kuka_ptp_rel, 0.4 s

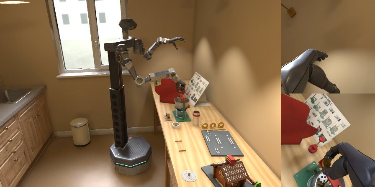R joints 22 51 -52 65 55 -66 -28, 609 -80 228, -1 0 -100, 64 76 -1, 22, tips 14 29 124, 24 66 126, 7 66 126, -10 40 65, -21 39 58. L joints 83 68 -54 118 32 -59 37, 520 420 598, 73 22 -64, -62 -19 -76, 96, tips 15 12 123, 21 -106 124, 4 -106 125, -13 -107 122, -28 -104 102. Torso joints 810. Base. Camera 906 -1926 942, -33 87 -37, 94 34 -4

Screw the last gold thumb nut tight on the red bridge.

R: PTP_REL {A1 -5.84, A2 -5.36, A3 -0.26, A4 9.25, A5 -36.13, A6 -6.60, A7 55.77}
R: GRIP(5.8)
R: SET_thumb({thumb_x 0.5, thumb_y 4.6, thumb_z -2.2})
R: SET_index({index_x -0.9, index_y -4.0, index_z -1.8})
R: SET_middle({middle_x -0.8, middle_y -3.1, middle_z -1.9})
R: SET_ring({ring_x 0.0, ring_y 0.0, ring_z -2.4})
R: SET_little({little_x 0.1, little_y 0.3, little_z -2.8})
L: PTP_REL {A1 -0.03, A2 -0.03, A3 -0.04, A4 -0.06, A5 -0.04, A6 0.05, A7 -0.01}
